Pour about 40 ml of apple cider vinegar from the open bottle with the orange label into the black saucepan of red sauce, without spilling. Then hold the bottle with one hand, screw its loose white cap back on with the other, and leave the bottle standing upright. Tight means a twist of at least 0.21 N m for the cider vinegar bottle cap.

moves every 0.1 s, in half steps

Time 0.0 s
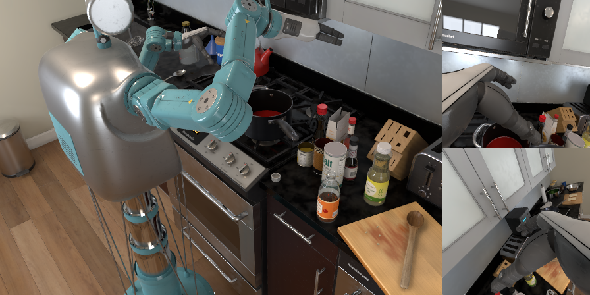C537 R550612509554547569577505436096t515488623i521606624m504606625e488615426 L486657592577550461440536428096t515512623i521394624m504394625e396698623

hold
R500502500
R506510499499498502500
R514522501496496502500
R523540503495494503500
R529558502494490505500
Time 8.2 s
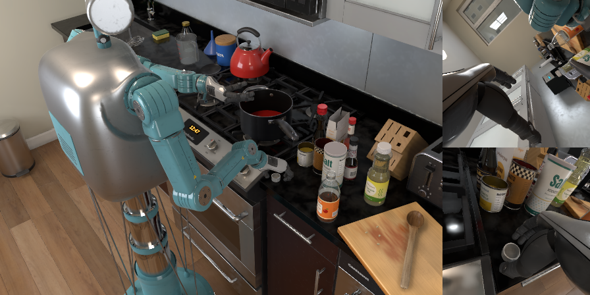C537 R529766549505594534599500486051t515514624i521580626m504580625e461714476 L506685565599497511489504599096t515512623i521394624m504394625e402687632

L479572471573532471500
L478562480560528476500
L481550485548524481500
L485536490533516487500
L492520494516510495500
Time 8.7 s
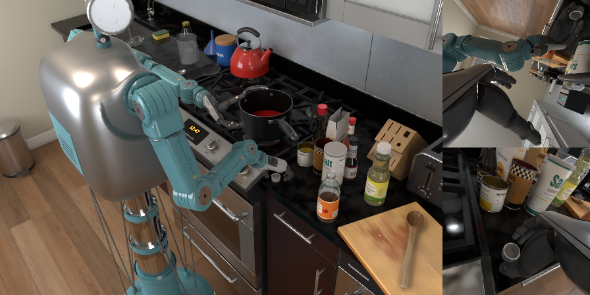C537 R529766549505594534599500486051t515514624i521580626m504580625e461714476 L501699559596479482507457590096t515512623i521394624m504394625e402684634

L497506498506504499500
hold
L502500501
hold
Rt500501500i500499500m500499500 Lt500499500i500501500m500501500
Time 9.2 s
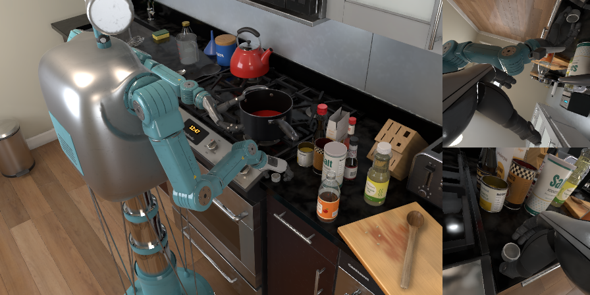C537 R529766549505594534599500486051t515514624i521580626m504580625e461714476 L500700558595478479509452588096t515512623i521394624m504394625e403683635

Rt500507500i500493500m500493500 Lt500494501i500506501m500507500
R502500501t500512500i500488500m500488500 Lt500489501i500511501m500512500
R502496501t500512500i500487500m500488500 Lt500485501i500514501m500512500
R500490497t500511500i500488500m500488500 Lt500487500i500512500m500512500
R499476492t500504500i500494500m500495500 Lt500488500i500511500m500512500
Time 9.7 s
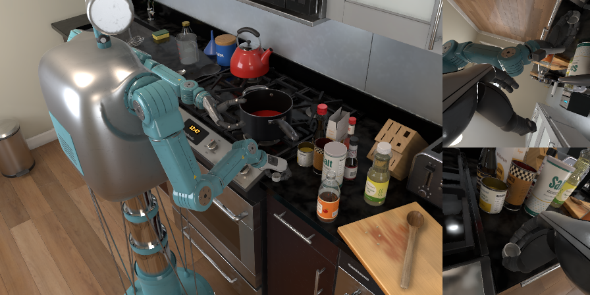C537 R529765549504594534599501486027t515524625i521567626m504567626e461714476 L500700558595478479509453588070t515495624i521411626m504409625e403683635

R498462486502500501500t500501499i500497499m500500499 Lt500498500i500500499m500503500
R495446481505498509500t501507498i500495498m500500499 Lt500489500i500506500m500504500
R492432478509494517500t501513497i500493498m500498499 Lt500496500i500503500m500503500
R490420477513488525500t501515497i499491498m500496499 Li500506500m500505500
R487414475518484532500e542478449 Lt500497500m500502500
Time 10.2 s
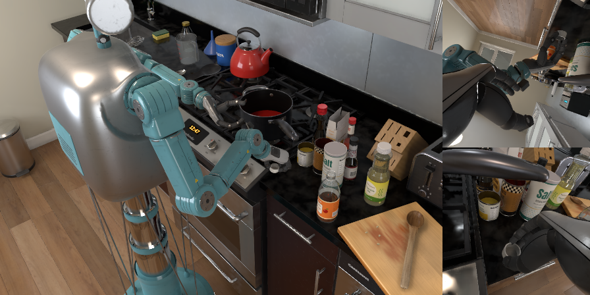C537 R527748544490591541599515492026t515526624i521566626m504567625e464712468 L500700558595478479509453588055t515488624i521418625m504417625e403683635

R486410476522482540500i499489497m500495499 Lt500486498i500510499m500504499
R484410478524480544500 Lt500501500i500500501m500501500
R485410486527478547500 Lt500504500i500498500m500501500
R489412494527478547500
R495414503526478548500
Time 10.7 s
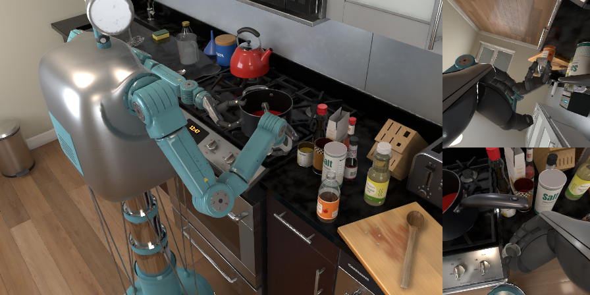C537 R522727540454571552587547513026t515525625i521566626m504566626e476706461 L500700558595478479509453588053t515487624i521419625m504418625e403683635

R499418512526478548500 L500500500
R502420520527480547500 L504496498
R505424526526480545500 L511492496
R508428532526478545500e560466537 L523486493498500499500
R509432535524480544500e562456525 L536484490
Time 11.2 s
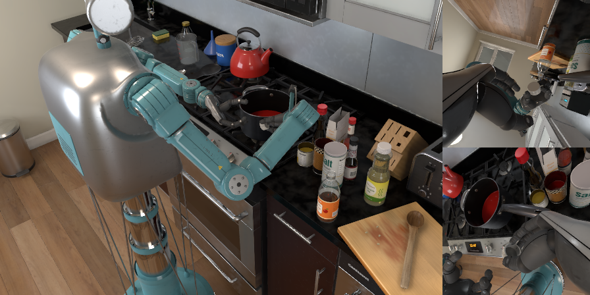C537 R521705546421533552557571541026t515525625i521566626m504566626e490700470 L502699557595478479508453588054t515487624i521418625m504418625e405682634

R511442531522484540500e550462527 L543482488
R508452529520486533500e535472533 L543484488
R506466522514490524500e526480525 L535488491
R503478515509494515500e517484514 L525492494
R502490507504496508500e509492505
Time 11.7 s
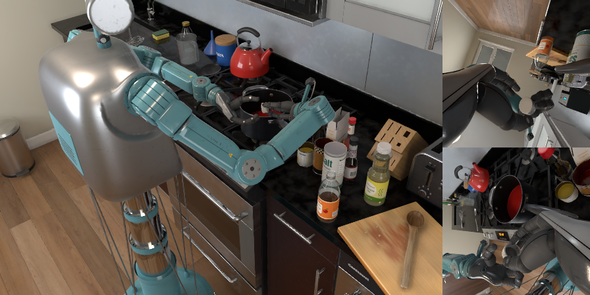C537 R523693552411502545531576557026t515525625i521566626m504566626e500692476 L512695555595478479508453588054t515487624i521418625m504418625e413679630

L504498498
hold
L500500500
hold
R500500500 L501500498t500496500i500504500m500504500
L511498496t500495500i500505500m500505500
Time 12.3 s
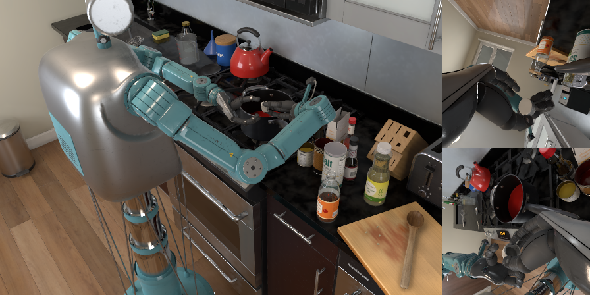C537 R523692552410502544530576557026t515525625i521566626m504566626e500692476 L513695554595478479508453588051t515486624i521420625m504420625e414679630

L521494493502502501500t500495500i500505500m500505500
L526492493500502503500t500496500i500505500m500505500
L523494493500502503500t500496500i500504500m500505500
L518496496i500504500m500505500
Rt502514496 L512498497t500496500i500504500m500505500
